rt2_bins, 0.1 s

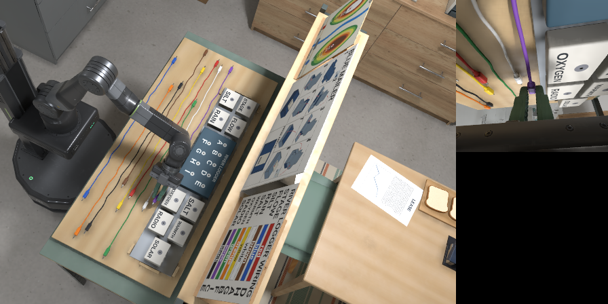R 631 -183 72, -4 -66 -75, 100 -6 0, 11. Base. Camera 859 -644 1667, -4 43 -90, 90 41 16

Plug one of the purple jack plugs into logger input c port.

0 130 131 138 142 127 117 255 128 128 128
